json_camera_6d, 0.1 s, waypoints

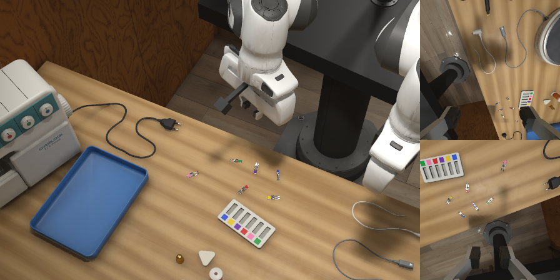R 94 -71 1220, -6 64 77, -64 -61 46, 26. L 354 52 1044, 3 56 83, -67 63 -40, 80. Camera 1141, -6 -56 -83
{"right": {"position": [0.094, -0.071, 1.220], "rotation": [-0.765, 0.463, -0.447, -0.641, -0.612, 0.463], "gripper": 0.026}, "left": {"position": [0.354, 0.052, 1.044], "rotation": [0.743, 0.538, -0.398, -0.669, 0.627, -0.400], "gripper": 0.080}}

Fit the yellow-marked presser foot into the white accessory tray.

{"right": {"position": [0.127, 0.000, 1.211], "rotation": [-0.901, 0.205, -0.383, -0.399, -0.740, 0.541], "gripper": 0.026}, "left": {"position": [0.354, 0.052, 1.044], "rotation": [0.743, 0.538, -0.398, -0.669, 0.627, -0.400], "gripper": 0.080}}
